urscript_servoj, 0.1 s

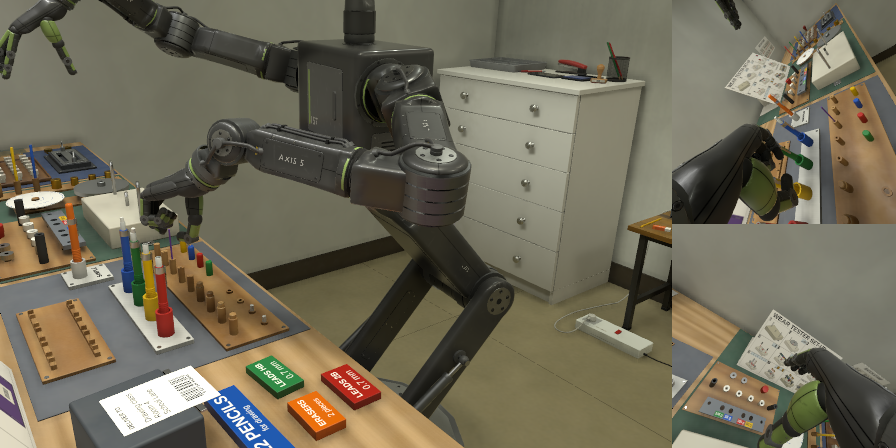R joints 106 37 -72 74 -107 90 -146, 605 -232 356, 0 0 -100, 100 0 0, 96, tips 15 -12 123, 21 106 124, 4 106 125, -13 107 122, -28 104 102. L joints 64 65 -65 121 74 -50 1, 461 176 124, 20 -5 -98, -60 78 -16, 11, tips 18 -28 106, 17 -66 108, 6 -43 74, -10 -40 66, -21 -39 59. Torso joints 377. Base. Camera 629 1128 505, -41 -84 -36, -90 44 0
servoj([1.8462, 0.6492, -1.2535, 1.2915, -1.8753, 1.5709, -2.5466]) # right
rq_move(0) # right
set_thumb([0.015, -0.012, 0.123]) # right
set_index([0.021, 0.106, 0.124]) # right
set_middle([0.004, 0.106, 0.125]) # right
set_ring([-0.013, 0.107, 0.122]) # right
set_little([-0.028, 0.104, 0.102]) # right
servoj([1.1254, 1.1344, -1.1362, 2.1133, 1.2839, -0.8773, 0.0206]) # left
rq_move(225) # left
set_thumb([0.018, -0.028, 0.106]) # left
set_index([0.017, -0.066, 0.108]) # left
set_middle([0.006, -0.043, 0.074]) # left
set_ring([-0.010, -0.040, 0.066]) # left
set_little([-0.021, -0.039, 0.059]) # left
set_torso([0.377])
set_base([0.000, 0.000, 0.0000])

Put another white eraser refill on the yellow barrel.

servoj([1.8457, 0.6478, -1.2541, 1.2888, -1.8761, 1.5698, -2.5480]) # right
servoj([1.0259, 1.3010, -1.1438, 2.2198, 1.2893, -0.7627, -0.0184]) # left
rq_move(226) # left
set_thumb([0.017, -0.028, 0.106]) # left
set_ring([-0.010, -0.040, 0.065]) # left
